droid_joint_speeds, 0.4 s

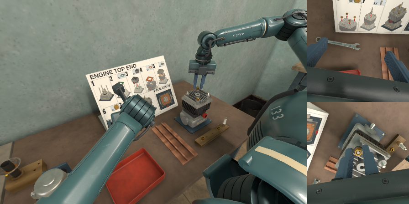R joints 125 27 -117 95 -60 79 101, 462 -112 185, 0 0 -100, -69 -72 0, 20. L joints 113 82 -103 139 -115 64 54, 433 267 183, 69 -13 -71, -18 -98 1, 110. Torso joints 361. Base. Camera 70 389 525, 69 -43 -58, -54 -84 -2

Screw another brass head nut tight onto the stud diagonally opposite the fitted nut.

[-0.19, 0.07, 0.27, -0.01, -0.18, 0.18, -1.92, 0.83, 0.00, 0.00, 0.00, 0.00, 0.00, 0.00, 0.00, 0.00, 0.001, 0.000, 0.000, 0.000]
